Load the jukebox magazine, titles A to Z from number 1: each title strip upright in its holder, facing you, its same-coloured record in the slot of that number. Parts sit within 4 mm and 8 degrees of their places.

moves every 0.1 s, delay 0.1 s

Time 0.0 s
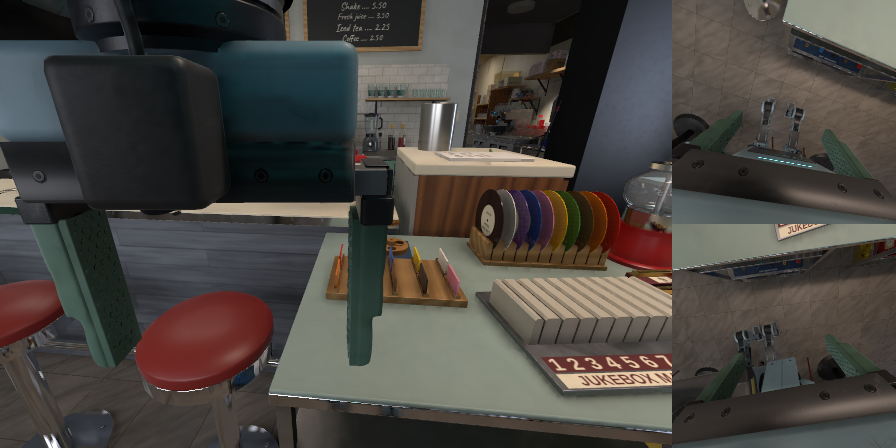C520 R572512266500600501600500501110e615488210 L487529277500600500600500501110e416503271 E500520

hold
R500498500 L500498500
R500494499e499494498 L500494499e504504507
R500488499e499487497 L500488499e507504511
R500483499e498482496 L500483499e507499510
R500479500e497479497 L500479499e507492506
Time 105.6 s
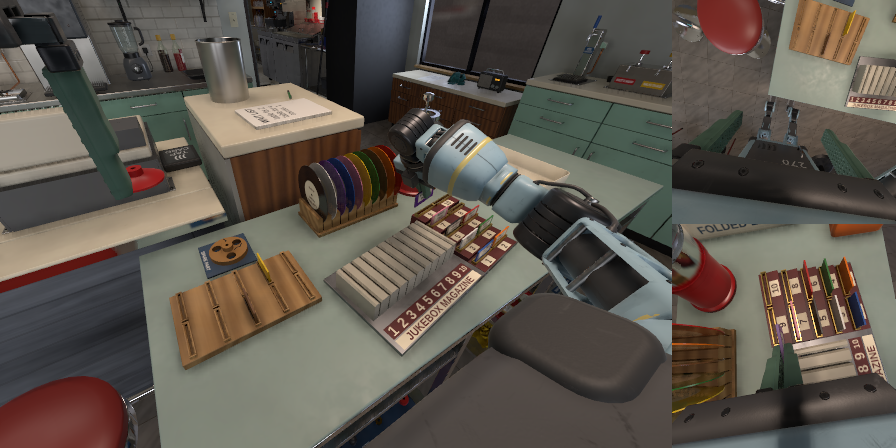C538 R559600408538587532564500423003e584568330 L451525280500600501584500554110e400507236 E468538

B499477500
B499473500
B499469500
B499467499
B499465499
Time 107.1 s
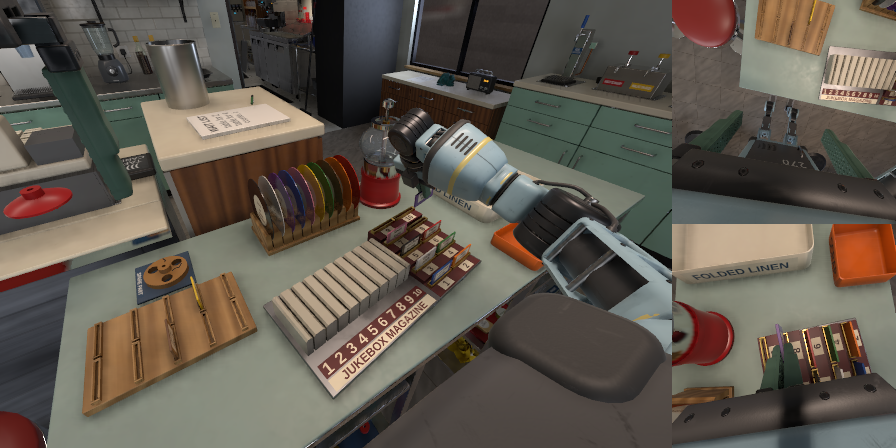C538 R558601408537587531564500423003e583568330 L451525280500600501584500554110e399507236 E468538

hold
hold
hold
hold
R500507500
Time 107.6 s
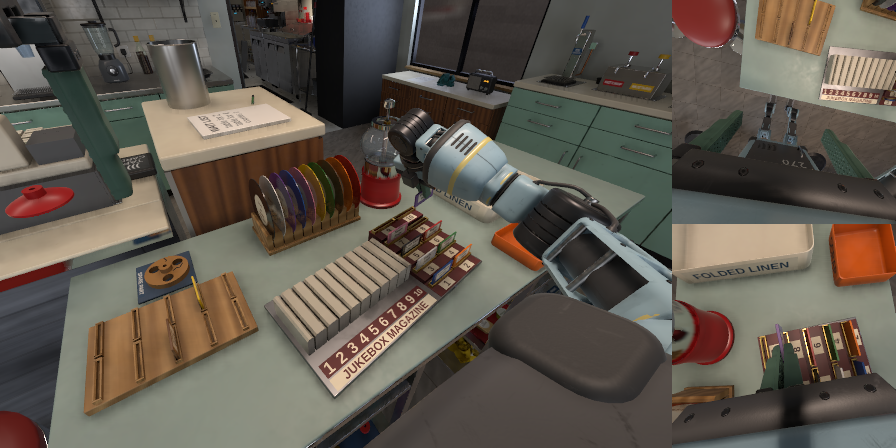C538 R558601408537587532564500423003e583568330 L451525280500600501584500554110e399507236 E468538

R500515500
R500527500
R500533501
R500529500
R500519500500500501500
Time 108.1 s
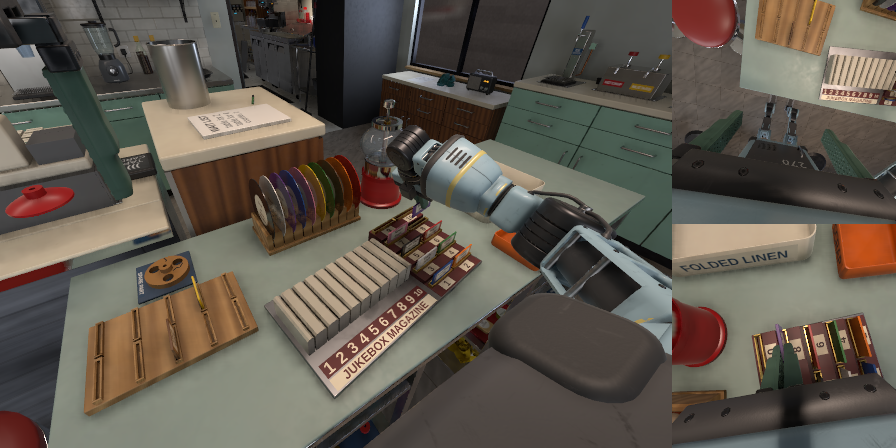C538 R559611408538587531564500423003e583572329 L451525280500600501584500554110e399507236 E468538

R500510500
hold
hold
hold
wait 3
R500503501
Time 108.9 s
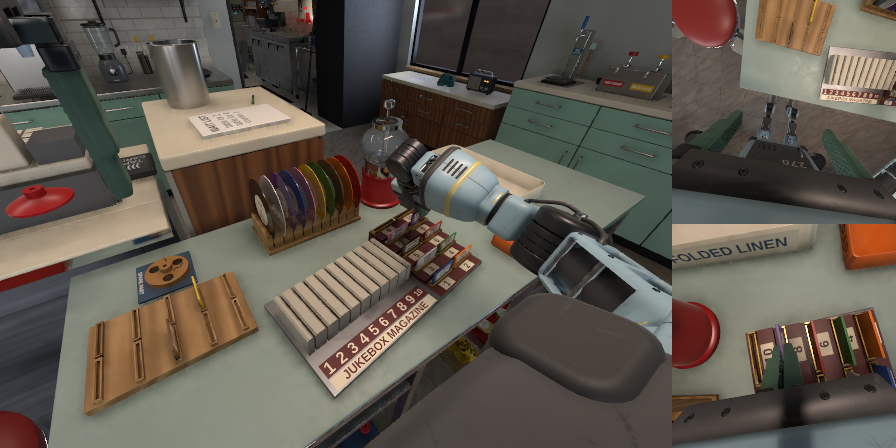C538 R559616408537587531564500423003e583574328 L451525280500600501584500554110e399507236 E468538

R500507501
R500509501
R500507500
R499504499
R498502498
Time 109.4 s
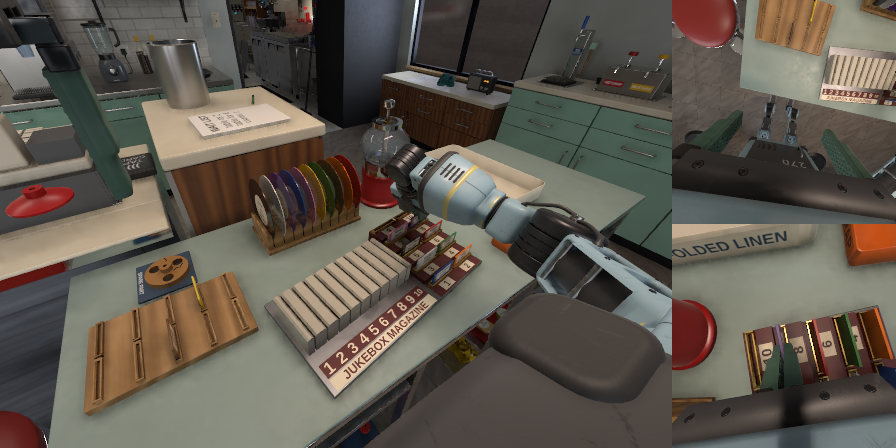C538 R559619408537587531564500423003e583575328 L451525280500600501584500554110e399507236 E468538

R499503499498500502500
R500504500496500505500
R500504501496500505500
R500503501497500503500
hold
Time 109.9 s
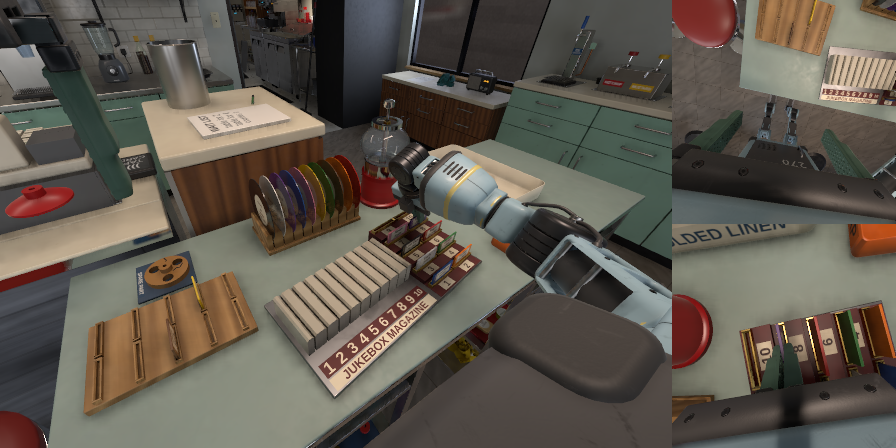C538 R558621408532591527564500423003e582575328 L451525280500600501584500554110e399507236 E468538

hold
R500501500
hold
R500501500500500500519
hold
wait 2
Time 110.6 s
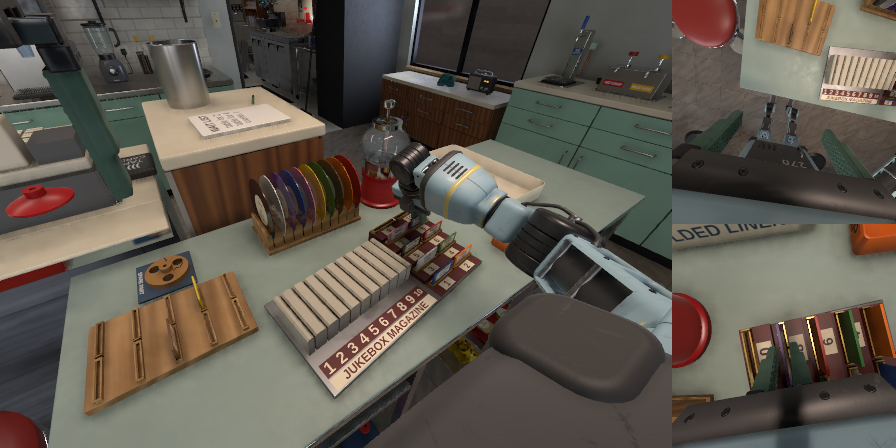C538 R558622408531591526564500423022e582575328 L451525280500600501584500554110e399507236 E468538

hold
hold
hold
hold
hold
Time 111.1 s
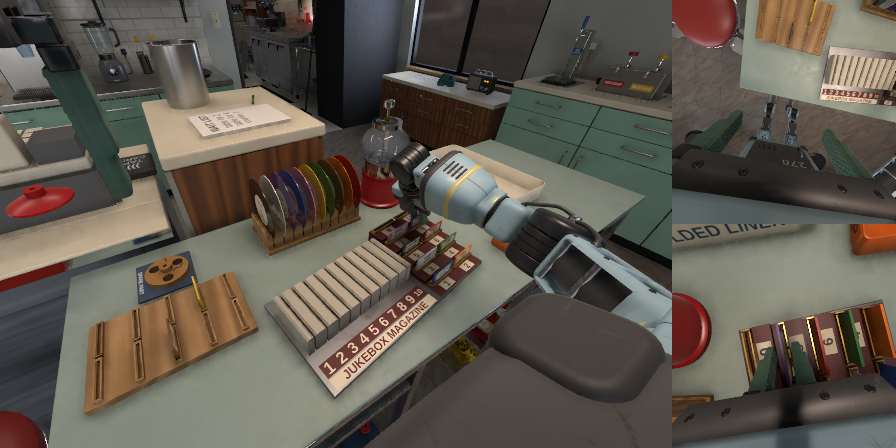C538 R558622408531591526564500423022e582575328 L451525280500600501584500554110e399507236 E468538

hold
hold
hold
R500492500
R499484500
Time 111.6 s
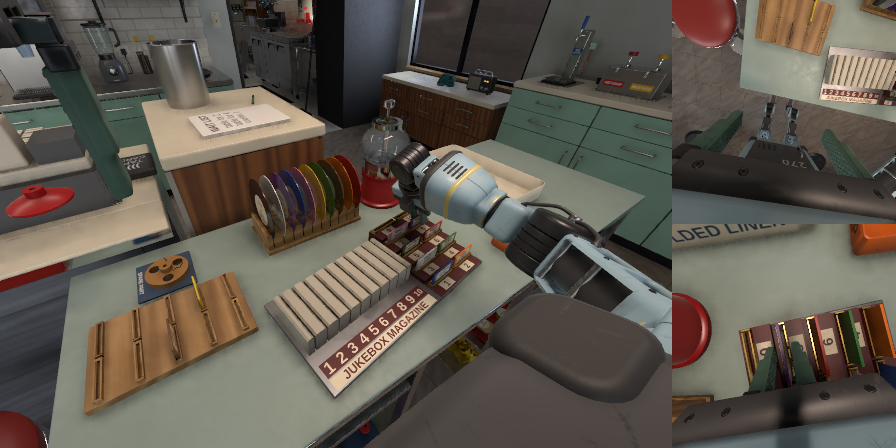C538 R558621408532591526564500423022e582575328 L451525280500600501584500554110e399507236 E468538

R493475496500497500500
R483472490500495500500e504490502
R470481482500491500500
R458495475499488500500
R453503471499486500500
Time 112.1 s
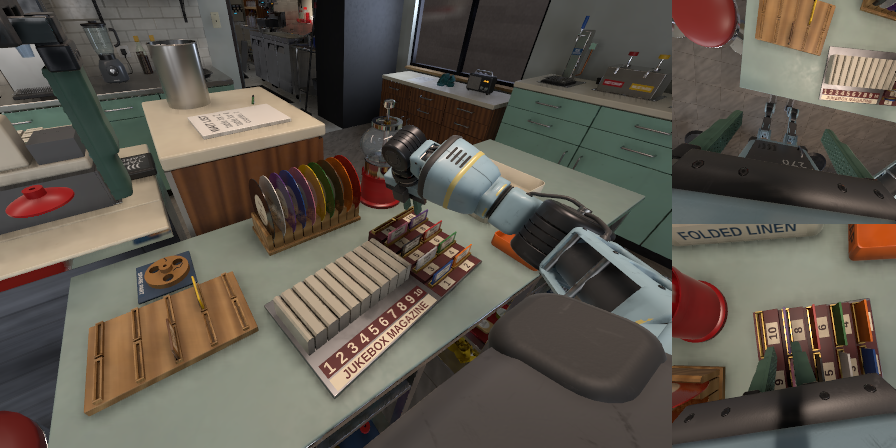C538 R549610402529591530572500430022e583572329 L451525280500600501584500554110e399507236 E468538

R452502471500486500500
R453502471500486500500e490506501
R452502471499486500500
R452501471499486501500
R452502471500486501500
